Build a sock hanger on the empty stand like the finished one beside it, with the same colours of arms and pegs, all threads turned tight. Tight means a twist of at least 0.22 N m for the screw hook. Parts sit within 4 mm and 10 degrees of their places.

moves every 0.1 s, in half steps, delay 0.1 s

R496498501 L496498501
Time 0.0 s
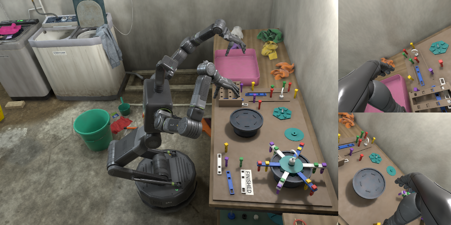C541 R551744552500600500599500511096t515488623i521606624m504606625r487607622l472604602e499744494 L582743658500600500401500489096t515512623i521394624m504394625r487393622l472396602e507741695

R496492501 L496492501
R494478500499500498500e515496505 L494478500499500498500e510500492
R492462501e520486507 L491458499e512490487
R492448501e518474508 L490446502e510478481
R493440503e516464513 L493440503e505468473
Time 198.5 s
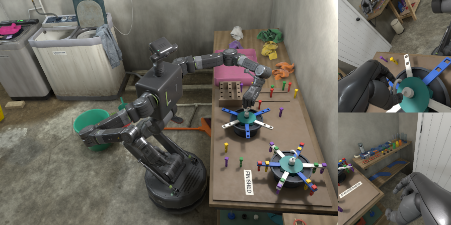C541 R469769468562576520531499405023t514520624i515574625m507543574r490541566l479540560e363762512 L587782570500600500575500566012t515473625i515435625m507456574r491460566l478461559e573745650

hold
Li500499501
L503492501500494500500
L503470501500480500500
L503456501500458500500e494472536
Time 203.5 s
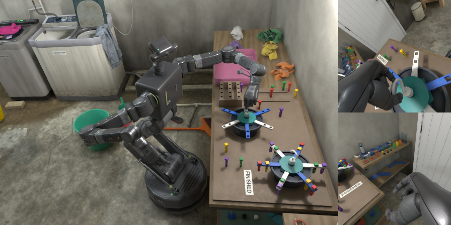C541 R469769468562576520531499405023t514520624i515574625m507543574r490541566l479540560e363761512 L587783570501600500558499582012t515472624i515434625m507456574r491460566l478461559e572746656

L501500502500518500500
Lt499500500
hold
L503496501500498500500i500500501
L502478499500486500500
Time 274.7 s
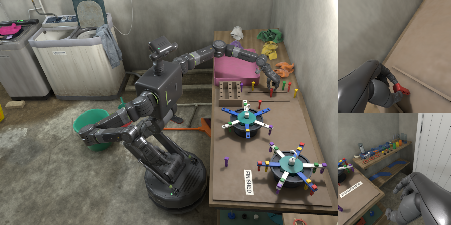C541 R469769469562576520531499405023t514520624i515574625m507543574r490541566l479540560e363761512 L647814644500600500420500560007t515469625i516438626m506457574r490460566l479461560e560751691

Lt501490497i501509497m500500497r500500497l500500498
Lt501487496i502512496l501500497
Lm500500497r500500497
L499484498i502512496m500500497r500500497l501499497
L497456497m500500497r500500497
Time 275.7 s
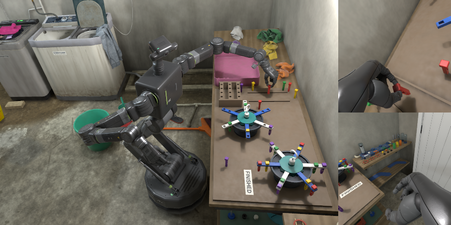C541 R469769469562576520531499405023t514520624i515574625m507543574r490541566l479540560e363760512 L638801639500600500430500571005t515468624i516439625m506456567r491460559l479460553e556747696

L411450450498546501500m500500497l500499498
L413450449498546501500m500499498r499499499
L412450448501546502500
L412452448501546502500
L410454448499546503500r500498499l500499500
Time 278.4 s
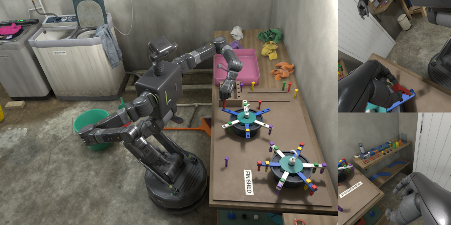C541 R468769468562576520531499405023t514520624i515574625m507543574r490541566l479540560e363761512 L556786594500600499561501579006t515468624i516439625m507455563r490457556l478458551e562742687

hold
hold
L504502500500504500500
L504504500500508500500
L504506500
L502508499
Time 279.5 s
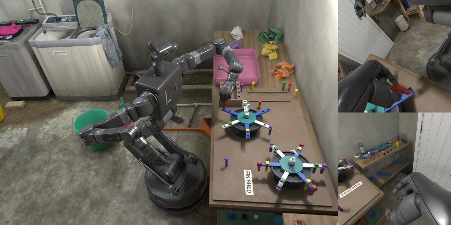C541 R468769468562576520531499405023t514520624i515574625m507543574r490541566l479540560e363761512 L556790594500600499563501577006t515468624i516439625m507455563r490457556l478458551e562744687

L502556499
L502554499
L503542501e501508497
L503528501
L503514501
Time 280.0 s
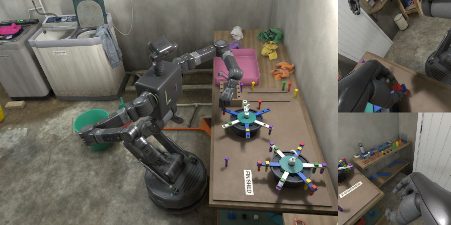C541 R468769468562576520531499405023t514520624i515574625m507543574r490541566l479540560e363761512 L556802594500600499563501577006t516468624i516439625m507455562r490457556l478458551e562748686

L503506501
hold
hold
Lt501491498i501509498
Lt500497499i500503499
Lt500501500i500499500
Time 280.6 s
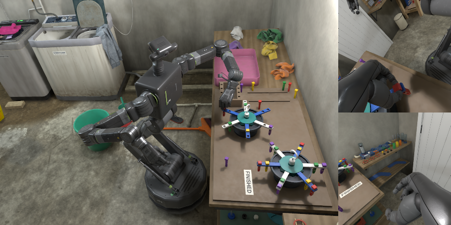C541 R468769468562576520531499405023t514520624i515574625m507543574r490541566l479540560e363761512 L556804594500600499563501577006t516468624i516438626m507455562r490457556l478458551e562748687

Lt500502500
L502498499t500502500i500499500
Lt500502500i500498500
Lt500505500i500494500m500500502r500501501l500501501
Lt500505500m500503504r500501502l500500503
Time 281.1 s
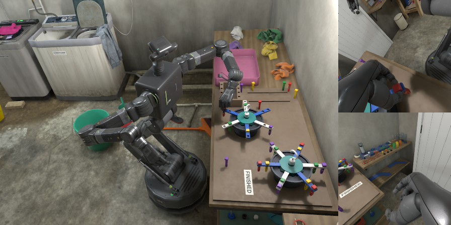C541 R468769468562576520531499405023t514520624i515574625m507543574r490541566l479540560e363761512 L556803594500600499563501577010t516471624i516436626m507455562r490457556l478458551e562748687

Lt499504500m500502507r500502506l500501503
Lm500501508r500501504l501502506
Lr500501506
Lr500501505l500500503
L503494501m500500502l500500502
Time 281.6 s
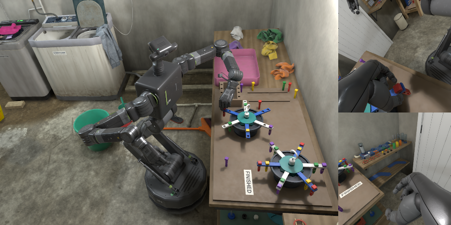C541 R468769468562576520531499405023t514520624i515574625m507543574r490541566l479540560e363761512 L556803594500600499563501577016t515475624i516430626m507457571r490459562l479461557e562748686

L503470501m500500502
L507448506500498500500r500500501
L529452532500488500500m500499501l501500501
L553472561501476502500
L572488584501468502500
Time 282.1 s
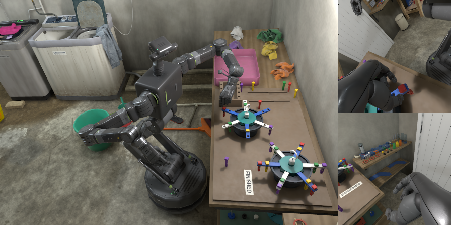C541 R468769468562576520531499405023t514520624i515574625m507543574r490541566l479540560e363761512 L559795598500600499559500580017t515475624i516430626m507457574r490460566l479461559e559746693

L576500589500468500500
L578508588502468499500
L577512585502466499500
L576514583502466499500
L577516585502466499500
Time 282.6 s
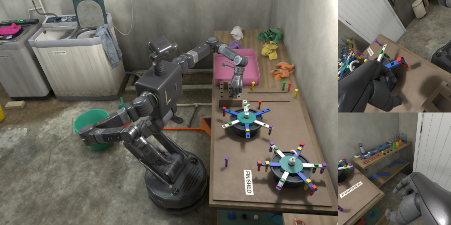C541 R468769469562576520531499405023t514520624i515574625m507543574r490541566l479540560e363761512 L578796619500600499534500594017t515475624i516430626m507456574r490460566l479461560e547749706

L575514585500468500500
L574514583500468500500
L574514583500468500500
L574516583503468501500
L574514583503466501500
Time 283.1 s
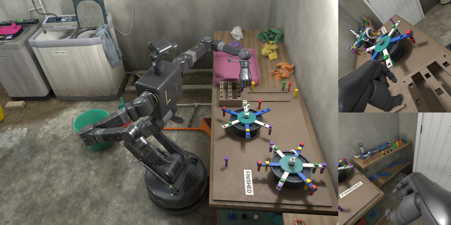C541 R468769469562576520531499405023t514520624i515574625m507543574r490541566l479540560e363761512 L596800641500600499506501600017t515475624i516430626m507456574r490460566l479461560e540750712

L574514583502466499500
L574514583501466497500
L571514582502468499500
L563514570502472499500
L550514554500478500500
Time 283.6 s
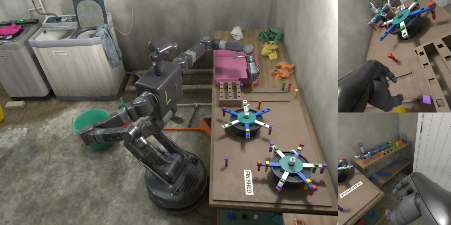C541 R469769469562576520531499405023t514520624i515574625m507543574r490541566l479540560e363761512 L614804662499600500478500597017t515475624i516430626m507456574r490460566l479461560e541751711

L532516533500486500500
L516516515e506496498
L506510504502498499500e503496501
L504502499e501494502
hold
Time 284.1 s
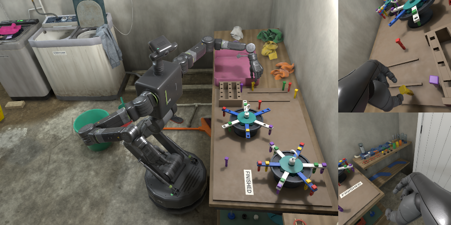C541 R469769469562576520531499405023t514520624i515574625m507543574r490541566l479540560e363761512 L620807669499600500469500595017t515475624i516430626m507456574r490460566l479461560e542750710

hold
hold
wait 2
L500500496
hold
hold
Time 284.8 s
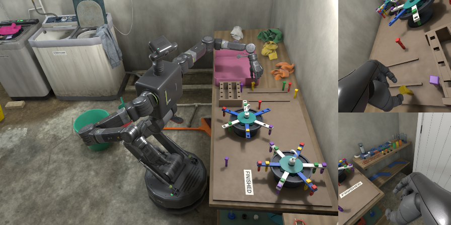C541 R469769469562576520531499405023t514520624i515574625m507543574r490541566l479540560e363760512 L620807669500600500469500595017t515475624i516430626m507456574r490460566l479461560e542750710

hold
L499514498499502498500
L499530498499504498500
L499534498
L502526499
L501514497
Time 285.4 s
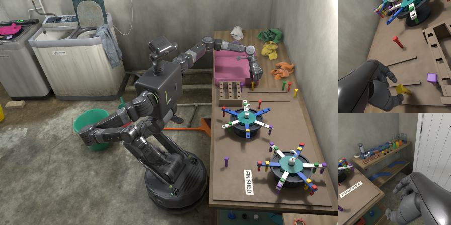C541 R469769469562576520531499405023t514520624i515574625m507543574r490541566l479540560e363760512 L619812668500600500471500596017t515475624i516430626m507456574r490460566l479461560e543751710

L499508498
hold
hold
hold
Lt500495500i499506500
hold
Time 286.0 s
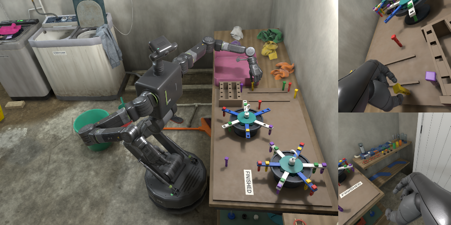C541 R469769469562576520531499405023t514520624i515574625m507543574r490541566l479540560e363760512 L619814668500600500471500596017t515475624i516430626m507456574r490460566l479461560e543751710

Li500507499
Lt500496500i501507499
Lt500496500i501506500
Lt500501500i500501500
Lt500496499i500503499r500500499
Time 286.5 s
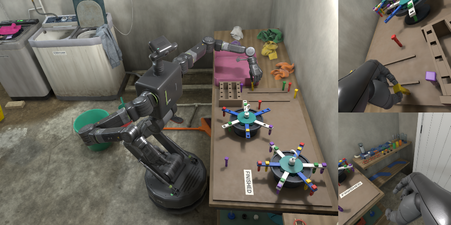C541 R469769469562576520531499405023t514520624i515574625m507543574r490541566l479540560e363760512 L619814668500600500471500596008t515470625i516439626m507456574r490460566l479461560e543751710

Lt501492497i501507497m500500497r500500497l500500498
Lt501488497i501510497
Lm500500497r500500497l501500497
L501484497t501489497i502510497m500500497r500500497
L498454494500502500500i502511496m500500497r500500497l501500498
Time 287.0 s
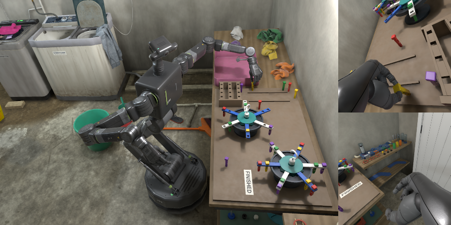C541 R469769469562576520531499405023t514520624i515574625m507543574r490541566l479540560e363760512 L619814668500600500471500596006t515469624i515439625m507456571r490460563l479461557e543751710

L486434475500508500500m500500497r500500497l500500498
L465434447500518500500m500500497r500500497l500500498
L450442423500526500500
L442448413500530500500i501510497m500500497r500499497l500499498
L440452409501530502500
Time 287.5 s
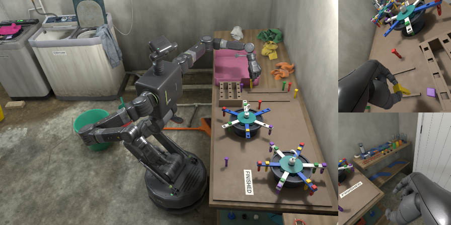C541 R469769469562576520531499405023t514520624i515574625m507543574r490541566l479540560e363760512 L613801660501600500481500598006t515469624i516440625m507456567r491460559l479460554e541750711

L440454409499530503500m500500497l500499498
L440458409498532501500
L438466408498532501500m500499498r499499499l500499499
Re499500498 L436472404500534500500e528486477
L434476405501534502500
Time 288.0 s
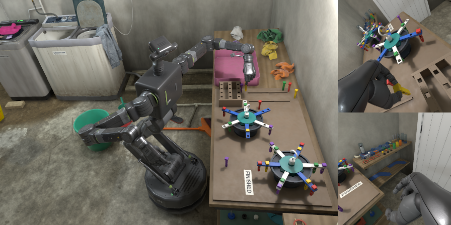C541 R469769469562576520531499405023t514520624i515574625m507543574r490541566l479540560e363760512 L596789635501600499511501599006t515469624i515439625m507455563r490459557l478459552e545748708

L437476406499532503500r500498499
L437478406499532503500
L437476406498532501500
L437478406500532500500e544480447
L437480406498532501500e548476439
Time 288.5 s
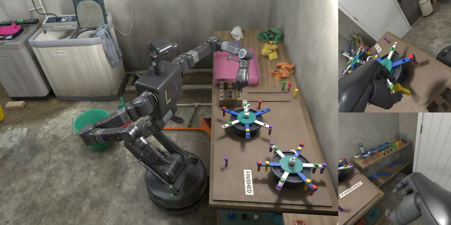C541 R469769469562576520531499405023t514520624i515574625m507543574r490541566l479540560e363761512 L581784614500600499536501593006t515469624i515439625m507455563r490457556l478458551e553745700

L436486404498534501500e546478429
L440496409498532501500
L450504423500526500500
L465514447500518500500
L481520473498510501500
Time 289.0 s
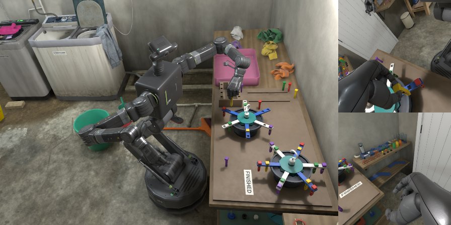C541 R468769468562576520531499405023t514520624i515574625m507543574r490541566l479540560e363761512 L565782590500600500561500579006t515469624i515439625m507455563r490457556l478458551e565741680

L495518491
hold
hold
L503500501
hold
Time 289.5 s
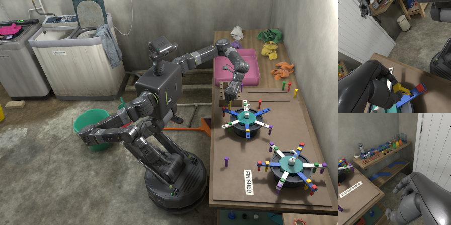C541 R468769468562576520531499405023t514520624i515574625m507543574r490541566l479540560e363761512 L563785587500600498563501577006t515469624i515439625m507455563r490457556l478458551e566742680

hold
L503500501
L503500503
L504502505
hold
L503500501
hold
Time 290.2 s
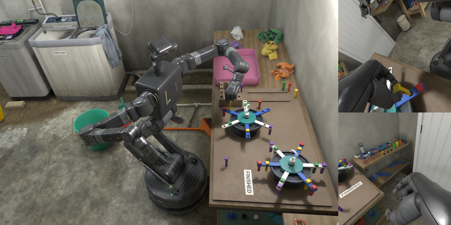C541 R468769468562576520531499405023t514520624i515574625m507543574r490541566l479540560e363761512 L563785588500600498563501577006t515469624i515439625m507455563r490457556l478458551e565743680

hold
L502502499501496502500
L504504500501492502500
L504508500
L503510501
L502512499
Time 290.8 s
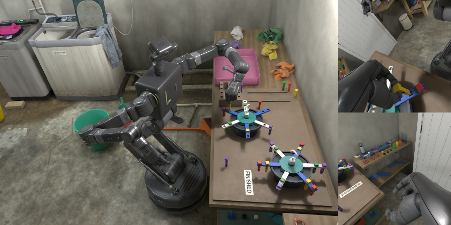C541 R468769468562576520531499405023t514520624i515574625m507543574r490541566l479540560e363761512 L564787588499600499561501580006t515469624i515439625m507455563r490457556l478458551e565743681

L502512499
L502522499
L501534502e500504500
L503548501
L503556501
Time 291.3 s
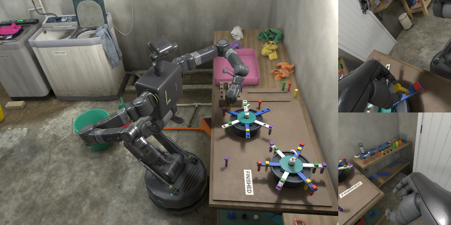C541 R468769468562576520531499405023t514520624i515574625m507543574r490541566l479540560e363761512 L563792588499600499561501580006t515469624i515439625m507455563r490457556l478458551e565744681

L503554501
L501542502
L502528499
L502516499
hold
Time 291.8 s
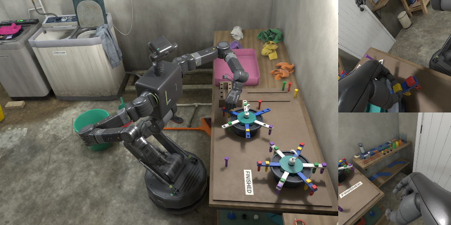C541 R468769468562576520531499405023t514520624i515574625m507543574r490541566l479540560e363761512 L563803588499600499561501580006t515469624i515439625m507455563r490457556l478458551e566748681

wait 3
Lt501493498i502508497
Lt500498499i500503499
Lt500501500i500499500
Lt500501500i499498500
Lt500501500i500498500
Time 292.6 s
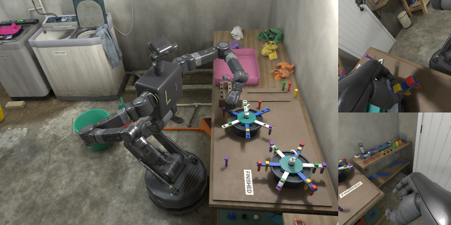C541 R468769468562576520531499405023t514520624i515574625m507543574r490541566l479540560e363761512 L564803588499600499561501580008t515470624i515439625m507455563r490457556l478458551e566749680

Lt500502500i500498500
Lt500505500i500494500m500500502r500501501l500501501
Lr500501502l500502504
Lm500502507r500502506l500501503
Lm499502508r500501504l501502503
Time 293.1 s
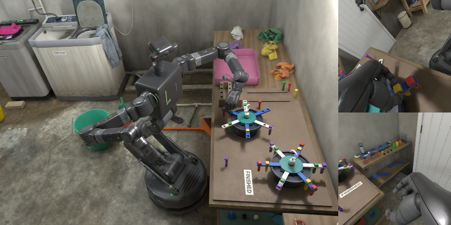C541 R468769468562576520531499405023t514520624i515574625m507543574r490541566l479540560e363761512 L564803588499600499561501580016t515475624i515432625m507455564r490458557l478460554e566749681

Li500499500m499501508r500503504l501501504
L502498499m500500502r500502503l501501504
L503492501m500500502r500501503l500499503
L503470501m500499502r500500502l500500502
L505450507500496500500m500500502r500500502
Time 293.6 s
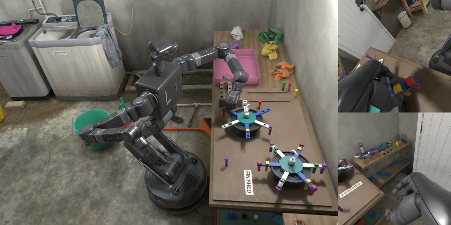C541 R468769468562576520531499405023t514520624i515574625m507543574r490541566l479540560e363761512 L564802588499600499561501580017t515475624i515430625m506457572r490461564l479461559e565748681

L518452538500474500500m500499501r500499502
L534470575502452499500e451488585
L544488599500436500500e429498608
L546498605500432500500e420502607
L546510605500432500500
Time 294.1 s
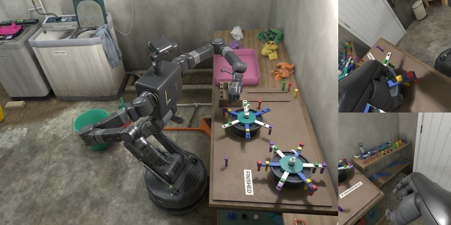C541 R469769468562576520532499405023t514520624i515574625m507543574r490541566l479540560e363761512 L570794603500600499531501595017t515475624i515430625m506456574r490460566l479461559e553746700

L547512602500432500500
L546518600503432501500
L548518599503432501500
L548518599502432499500
L549518601502432499500
